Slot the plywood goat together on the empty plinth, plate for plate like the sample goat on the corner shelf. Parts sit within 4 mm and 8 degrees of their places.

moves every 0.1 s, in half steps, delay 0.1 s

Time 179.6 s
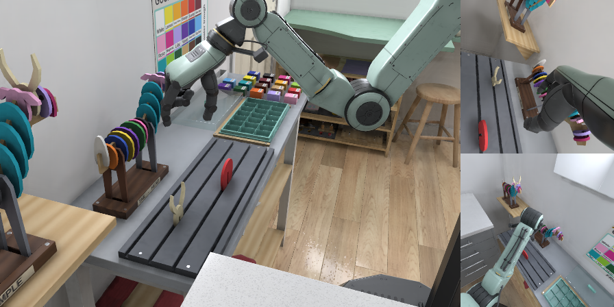C530 R477599467491599512410497456049t520509649i519603650m508552590r487548580e577593477

R549528500501464498500
R545530500500462500500
R544534502499462497500
R542536501499464497500
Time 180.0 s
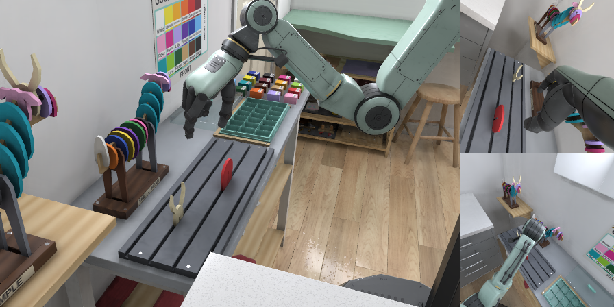C530 R489605467487599509429497430049t520509649i519603650m508552590r487548580e585597480

R538540501499464497500
R535542502499464497500
R529544501501464498500
R522550500500464500500
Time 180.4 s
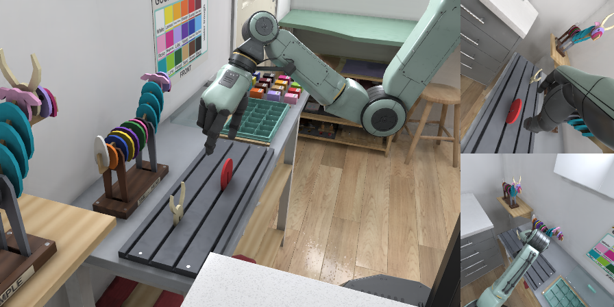C530 R496613467486599505448497414049t520509649i519603650m508552590r487548580e590599482

R515562501498474499500
R509572500499484497500
R504562500501492498500
R500542500
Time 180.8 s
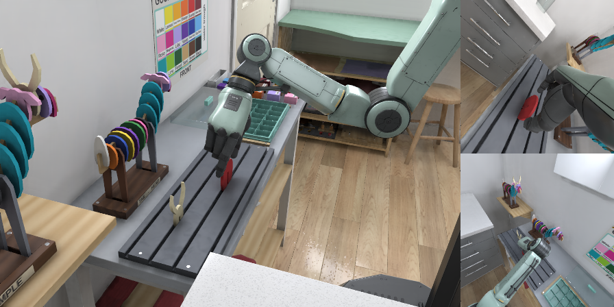C530 R500627467486599502467497406049t520509649i519603650m508552590r487548580e593600482

R500522500
hold
hold
hold
Rt499504500i500496500
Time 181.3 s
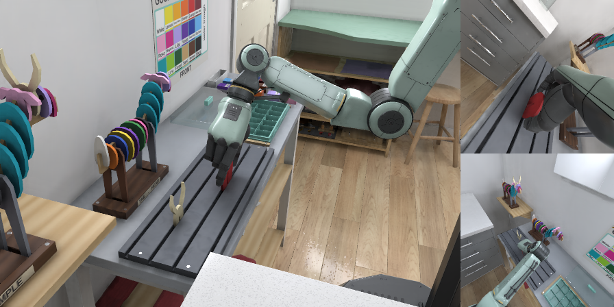C530 R500633467486599502468498405049t520509649i519603650m508552590r487548580e594600482

Rt499505500i500494500
Rt500505500
Rt501500500i500499500
Rt501504500i501496500m500500499r500500499
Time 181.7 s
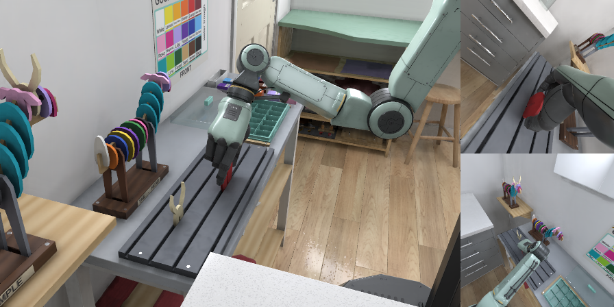C530 R500633467486599502468498405045t519512649i519600650m508552590r487548580e594600482

Rt500508500i501492500m500500496r500500497
Rt500511500i501489500r500500496
Rt500510499m500500496r500500496
R500486500t500511499i501489499m500500496r500500497
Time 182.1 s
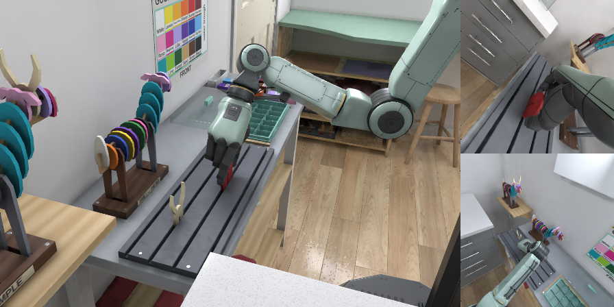C530 R500633467486599502468498405043t520513649i520598650m508552586r487548576e594600482

R500462500m500500496r500500497
R496442500499506502500m500500496r500500497
R494430499500520500500m500500496r500501497
R487430498500530500500m500500496r500501497
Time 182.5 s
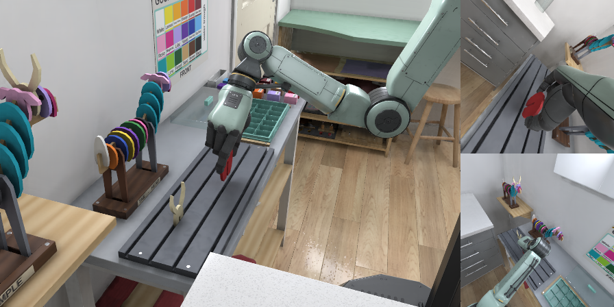C530 R500623467486599503464497407043t519513649i520598650m508553581r487548572e593600482

R481438497500534500500
R474446498500536500500m500501497r500501498
R468450497500538500500
R463452497500538500500
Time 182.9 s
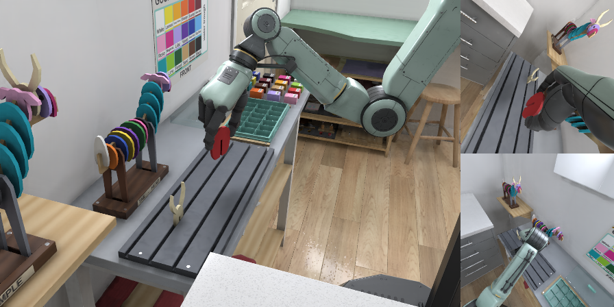C530 R495610466487599507440498420043t519513649i520598650m508553576r487550569e589599481

R459456497500536500500r500502499
R457458496499536502500
R455462495499536502500
R453464496502536501500
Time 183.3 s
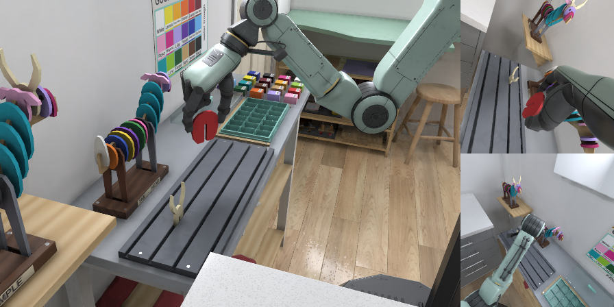C530 R486600466490599509420497441043t519513649i520598650m508554576r487552568e582596479

R450466497502538501500
R448468496500538500500
R447470493499536502500
R446474495501536503500
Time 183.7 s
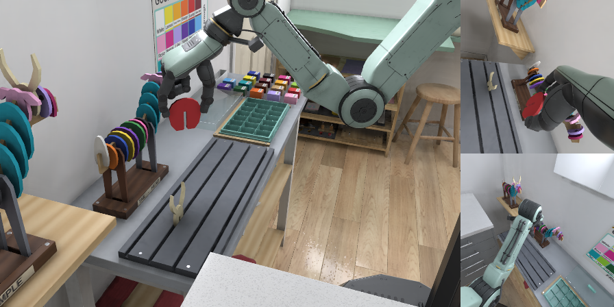C530 R474592465494599512406498466043t519513649i520598650m508554576r487552568e573591475

R445476497502536501500
R444478496502536501500
R444482496502538501500
R442486495501538503500
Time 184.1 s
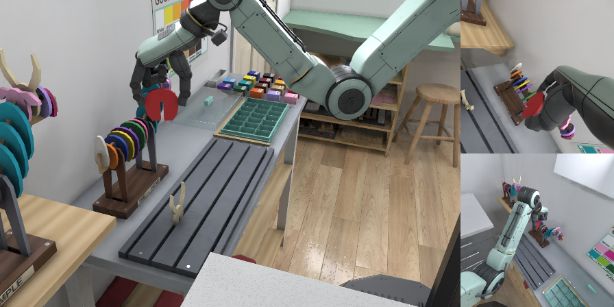C530 R462587464497599513400498495043t519513649i520598650m508554576r487552568e563584471

R441490497501536503500
R442500495502536501500
R439510496502536501500
R453526496501526503500
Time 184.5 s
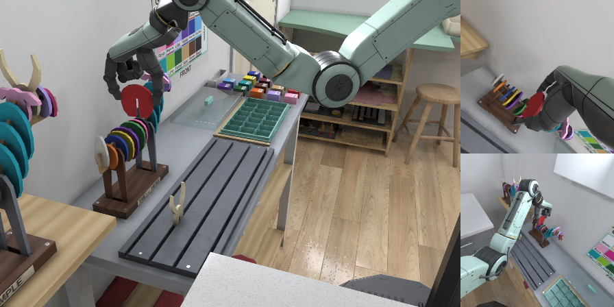C530 R451586464501599514402498520043t519513649i520598650m508554576r487552568e553574465

R476540499501512503500
R496538500
R502520501
R502506501500500500500
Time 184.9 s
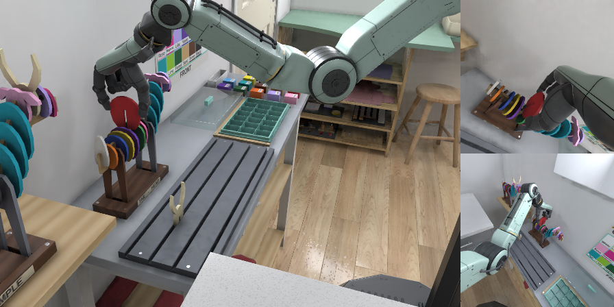C530 R444593463502599514405497533043t519513649i520598650m508554576r487552568e550571463

hold
Rt502511499
hold
R500502500
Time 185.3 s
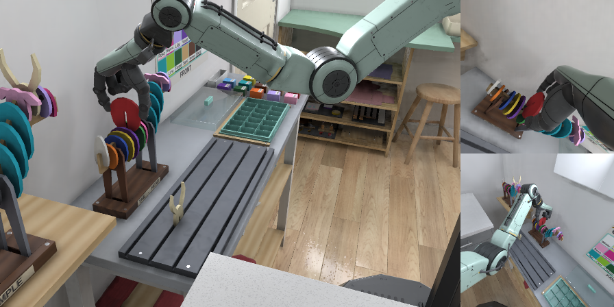C530 R444593463502599514406497533043t519513649i520598650m508554576r487552568e551572463

R501508498
R501518498498500499500
R500526500
R501528503
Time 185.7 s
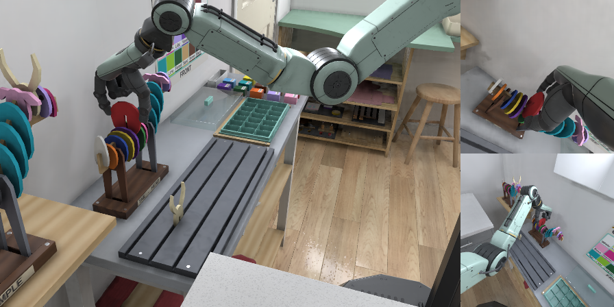C530 R444596463502599513406498533043t521513648i520598650m508554576r487552568e551572463

R502528501
R500528500
R500528500
R500526500
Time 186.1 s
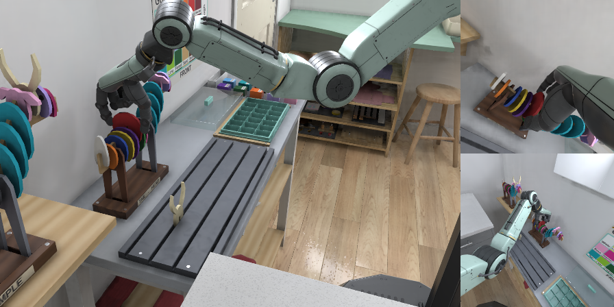C530 R444602463503599513406498533043t521513648i520598650m508554576r487552568e553574464

R500526500t499511500
R500526500
R500518500
R502508501
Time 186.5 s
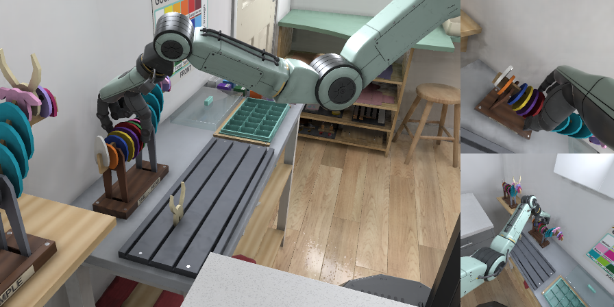C530 R444608463503599513406498533044t519513649i520598650m508554576r487552568e554575464

hold
R500500500
hold
Rt501509500i500492500
Rt500503500i500497500
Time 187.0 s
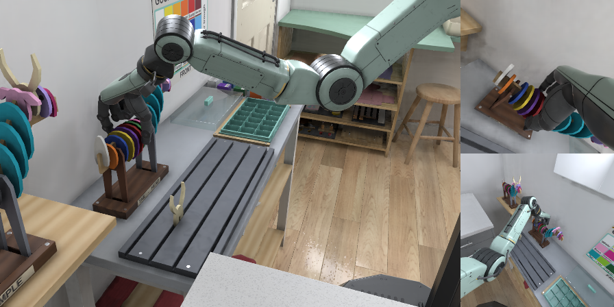C530 R444609463502599513406498533044t519513649i520598650m508554576r487552568e554576464

Rt500499500i500501500
hold
Rt500499500i500501500
Rt500499500
Rt500497500i500503500
Rt500496500i500504500
Rt500498500m500499503r500499502
